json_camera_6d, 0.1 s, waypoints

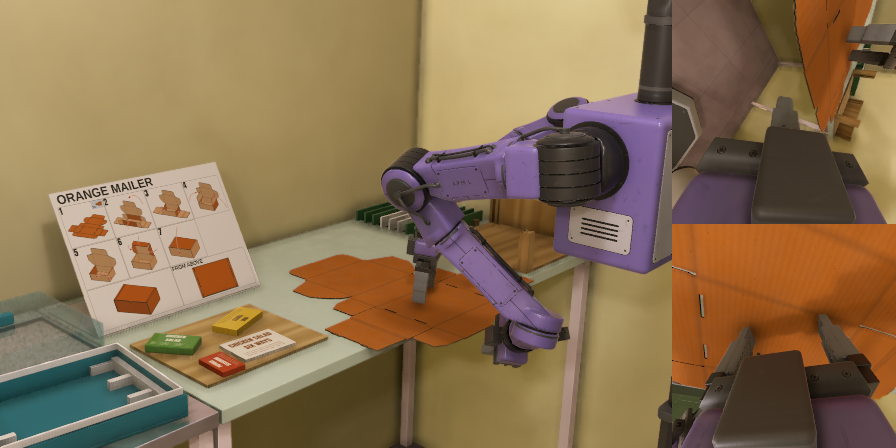R 193 143 2006, -9 95 31, 28 -28 92, 92. L 303 245 1785, -24 32 92, 11 -93 35, 0. Base. Camera 1554, 1 -96 -29
{"right": {"position": [0.193, 0.143, 2.006], "rotation": [-0.956, -0.173, 0.238, 0.279, -0.276, 0.920], "gripper": 0.092}, "left": {"position": [0.303, 0.245, 1.785], "rotation": [-0.965, -0.181, -0.191, 0.106, -0.931, 0.349], "gripper": 0.000}, "base": [0.000, 0.000, 0.000]}

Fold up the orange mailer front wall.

{"right": {"position": [0.194, 0.157, 2.011], "rotation": [-0.955, -0.177, 0.237, 0.279, -0.277, 0.920], "gripper": 0.092}, "left": {"position": [0.306, 0.258, 1.788], "rotation": [-0.966, -0.178, -0.186, 0.105, -0.931, 0.349], "gripper": 0.000}, "base": [0.000, 0.000, 0.000]}
